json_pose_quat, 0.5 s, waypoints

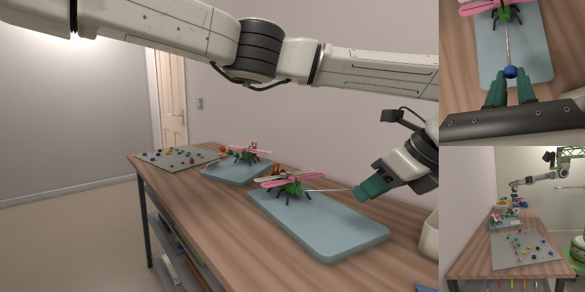R 913 13 134, -7 60 -80, 99 11 0, 21. Base. Camera 524 -268 325, 26 94 -23, 96 -27 -1
{"arm": {"position": [0.913, 0.013, 0.134], "rotation": [0.237, -0.632, -0.706, -0.212], "gripper": 0.021}, "base": [0.000, 0.000, 0.000]}

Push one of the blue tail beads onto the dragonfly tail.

{"arm": {"position": [0.910, 0.034, 0.125], "gripper": 0.014}, "base": [0.000, -0.001, -0.001]}
